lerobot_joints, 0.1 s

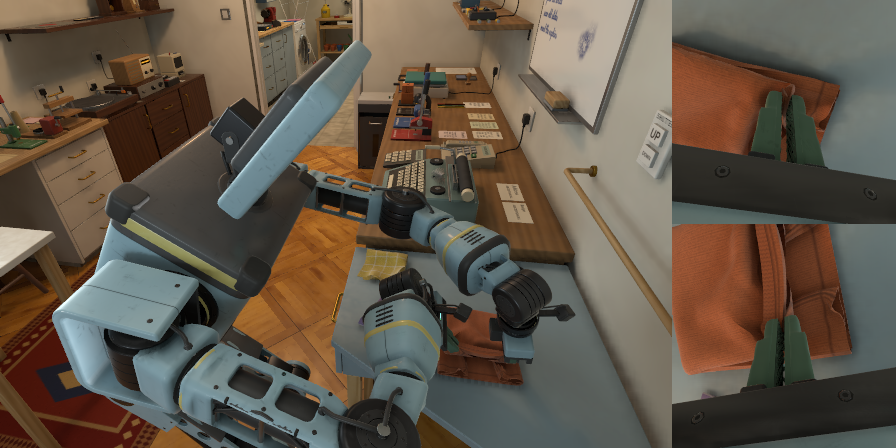R joints 113 16 -92 107 46 -79 99, 536 28 785, 53 18 -83, 0 -98 -21, 4. L joints 118 -4 -88 48 70 -92 51, 653 21 784, 14 21 -97, -1 -98 -21, 7. Torso joints 299. Base. Camera 423 -556 1459, -18 82 -55, 98 19 -4
{"right_j1.pos": 113.5, "right_j2.pos": 16.4, "right_j3.pos": -92.2, "right_j4.pos": 107.4, "right_j5.pos": 45.8, "right_j6.pos": -78.8, "right_j7.pos": 98.7, "right_grip.pos": 3, "left_j1.pos": 117.8, "left_j2.pos": -3.6, "left_j3.pos": -87.7, "left_j4.pos": 48.3, "left_j5.pos": 69.8, "left_j6.pos": -92.2, "left_j7.pos": 50.7, "left_grip.pos": 6, "t1.pos": 299.3, "forward.pos": 0.0, "left.pos": 0.0, "turn_left.pos": 0.0}

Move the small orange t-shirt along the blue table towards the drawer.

{"right_j1.pos": 113.5, "right_j2.pos": 17.0, "right_j3.pos": -92.0, "right_j4.pos": 107.9, "right_j5.pos": 45.9, "right_j6.pos": -78.8, "right_j7.pos": 98.6, "right_grip.pos": 16, "left_j1.pos": 117.8, "left_j2.pos": -4.2, "left_j3.pos": -87.6, "left_j4.pos": 47.6, "left_j5.pos": 69.7, "left_j6.pos": -92.2, "left_j7.pos": 50.5, "left_grip.pos": 16, "t1.pos": 299.3, "forward.pos": 0.0, "left.pos": 0.2, "turn_left.pos": 0.0}
